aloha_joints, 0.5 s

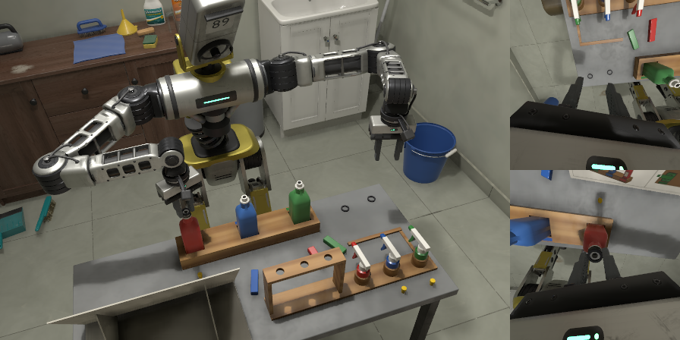R joints 84 52 -84 137 -92 93 -115, 294 -160 197, 0 0 -100, 34 -94 0, 26. L joints 107 82 -93 107 96 -102 6, 370 410 281, 0 0 -100, -34 -94 0, 42. Torso joints 416. Base. Camera 1184 -170 1101, -72 18 -67, 29 95 -6
[1.859, 1.433, -1.620, 1.875, 1.678, -1.786, 0.107, 0.39, 1.459, 0.907, -1.468, 2.391, -1.608, 1.631, -2.007, 0.24, 0.416, 0.000, 0.000, 0.000]

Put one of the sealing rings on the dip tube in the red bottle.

[1.859, 1.433, -1.620, 1.875, 1.678, -1.787, 0.107, 0.39, 1.438, 0.906, -1.483, 2.391, -1.640, 1.619, -2.008, 0.21, 0.416, 0.000, 0.000, 0.000]
